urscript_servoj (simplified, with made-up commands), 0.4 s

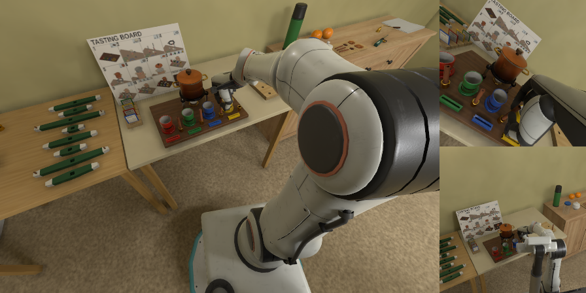R joints 3 -3 121 21 30 -50, 598 38 91, 5 1 -100, 96 28 6, 0, tips 25 51 154, 26 79 157, 9 64 89, -15 60 80, -31 60 72. Torso joints 358. Base. Camera 12 144 614, 57 -10 -82, -17 -99 0
servoj([0.0591, -0.0494, 2.1112, 0.3731, 0.5297, -0.8672])
rq_move(255)
set_thumb([0.025, 0.051, 0.154])
set_index([0.026, 0.079, 0.157])
set_middle([0.009, 0.064, 0.089])
set_ring([-0.015, 0.060, 0.080])
set_little([-0.031, 0.060, 0.072])
set_torso([0.358])
set_base([0.000, 0.000, 0.0000])

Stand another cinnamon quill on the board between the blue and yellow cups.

servoj([0.0722, -0.0340, 2.1133, 0.4316, 0.5328, -0.9320])
set_thumb([0.025, 0.057, 0.152])
set_index([0.027, 0.074, 0.154])
set_middle([0.009, 0.063, 0.090])
set_ring([-0.014, 0.060, 0.080])
set_little([-0.031, 0.060, 0.073])
